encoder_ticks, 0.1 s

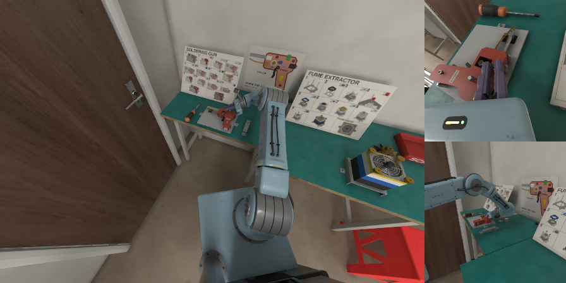R joints 21 73 6 59 27 104 15, 700 -25 57, 3 94 -33, 100 -3 -1, 8. Torso joints 511. Head -9 55. Camera 11 174 688, 57 -9 -82, -15 -99 0
2284,2876,2116,2719,2361,3229,2223,8,511,1951,2674

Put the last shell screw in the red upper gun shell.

2284,2879,2116,2717,2361,3227,2222,0,511,1950,2674
